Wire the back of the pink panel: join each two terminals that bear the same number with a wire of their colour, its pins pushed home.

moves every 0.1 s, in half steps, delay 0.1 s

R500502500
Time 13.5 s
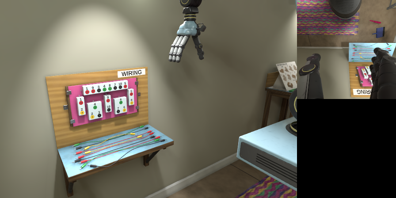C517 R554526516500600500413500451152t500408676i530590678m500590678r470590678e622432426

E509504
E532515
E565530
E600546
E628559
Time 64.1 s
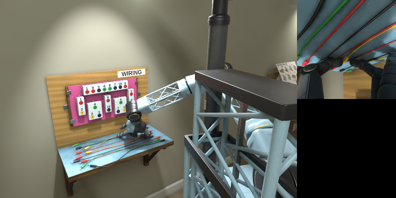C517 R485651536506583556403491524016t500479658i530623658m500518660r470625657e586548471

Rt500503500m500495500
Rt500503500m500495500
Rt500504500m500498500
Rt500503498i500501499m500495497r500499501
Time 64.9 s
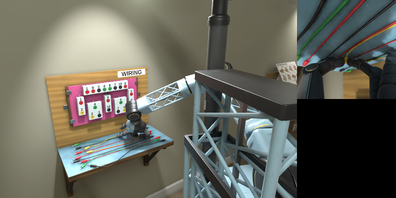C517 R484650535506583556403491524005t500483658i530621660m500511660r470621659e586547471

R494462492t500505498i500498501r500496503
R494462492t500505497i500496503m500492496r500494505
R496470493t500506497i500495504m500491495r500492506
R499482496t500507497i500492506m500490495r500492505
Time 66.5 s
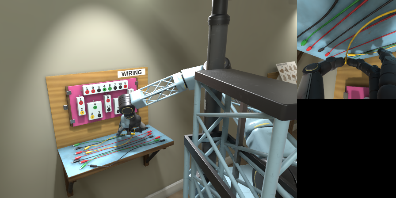C517 R477638530509581558401502512004t500483659i530599674m500511660r470595676e579540468

R476476482502474474500t500512493i500497501m500482489
R484474487504472473500t500513492m500480487
R490468490504472473500t500515491m500478486r500501500
R498466494503472476500i500502499r500502499
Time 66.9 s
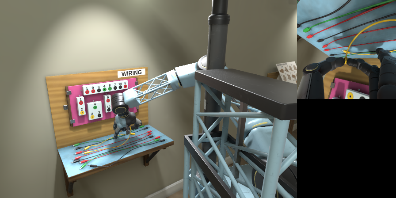C517 R472633526512578561402520493004t500483659i530595676m500511660r470595676e572536465

R504462495503474476500t500516490m500477485e485482486
R508458497503472476500
R512456499504472473500t500517489m500476484
R516452502504474473500
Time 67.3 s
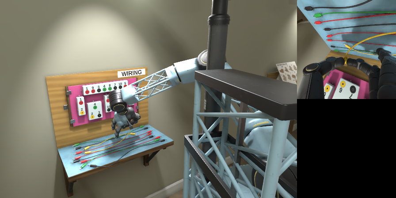C517 R472625525512575565411537474004t500483659i530596676m500510660r470596675e572531461

R515454504503476476500t500518488i500499500m500475483r500499501
R511458512503478479500e497484488
R506468520502482484500
R496476527501486487500
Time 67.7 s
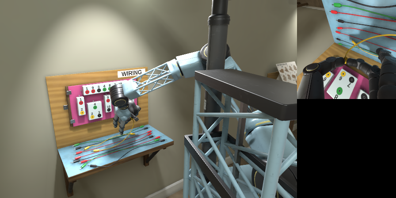C517 R474616526513571569424552460004t500483659i530595676m500510661r470596676e574524457

R490482528502492492500
R485492527502496496500
R490498524t500516489i500499501m500477485r500498500
R492500517t500513491i500496502m500482489r500497501
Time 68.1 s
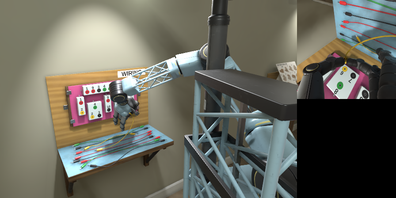C517 R472612532513570570431557456004t500483659i530595676m500510661r470596676e572525457

R497500509t500509494m500487493r500496502
Ri500498501r500499501
R503502501500498500500i500501500
Rr500501499
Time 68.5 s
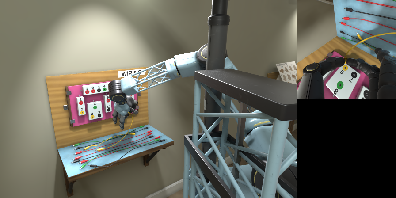C517 R471612535513570571431557456004t500483659i530592677m500511661r470592678e571526458

hold
hold
R496500505
R487496513501502502500
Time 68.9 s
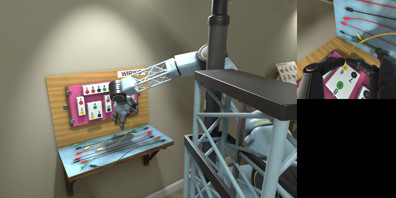C517 R471612535512570571431557455004t500483659i530594677m500511661r470593677e571526458

R479496519e462524509
R479496522501502502500e461528510
R483498521501502502500
R489500520
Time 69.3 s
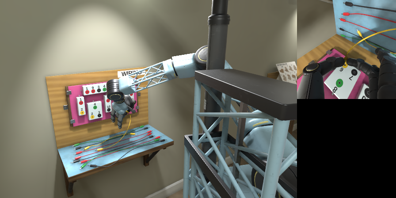C517 R467611538513570571431557456004t500483659i530594677m500511661r470593677e568529459

R496504515
R499506513
R498504508
R497502507
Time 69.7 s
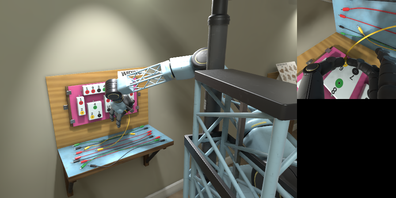C517 R466611541513569571430557457004t500483659i530594677m500511661r470593677e565531460

R499502506
hold
R501500502t500511493i500501499m500484490r500501500
Rt500512493m500482489
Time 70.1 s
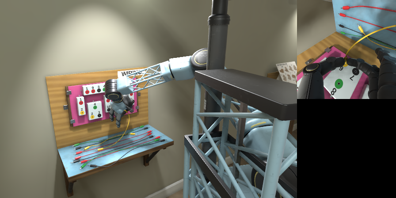C517 R465611542513569571430557457004t500483659i530594677m500511661r470593677e565531460

Rt500514491m500479486
Rt500516490m500476484
R499500503t500517489m500474482
R499500506
